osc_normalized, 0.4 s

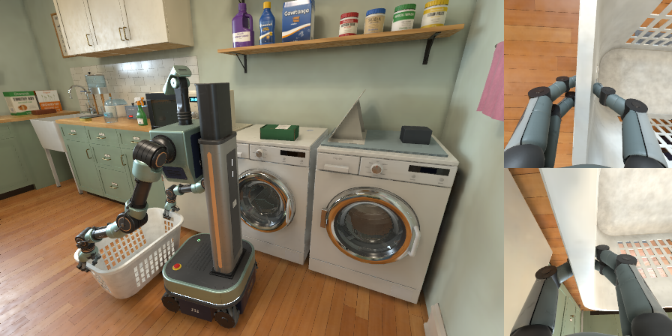R 467 -260 290, 34 -5 -94, 17 98 0, 0, tips 0 -3 141, 12 1 144, -12 5 144. L 567 283 291, 34 -7 -94, -17 -98 1, 8, tips 0 14 144, 12 -16 146, -12 -6 145. Base. Camera -578 945 1195, 29 -89 -35, -95 -30 -3

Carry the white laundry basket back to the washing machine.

[0.000, 0.000, 0.056, 0.000, 0.000, 0.000, 1.00, 0.000, 0.007, 0.003, 0.000, -0.010, 0.002, 0.000, 0.000, 0.000, -0.002, 0.002, 0.053, 0.000, 0.000, 0.000, 1.00, 0.000, 0.000, 0.000, 0.000, 0.000, 0.000, 0.000, 0.000, 0.000, 0.000, 0.000, 0.000]
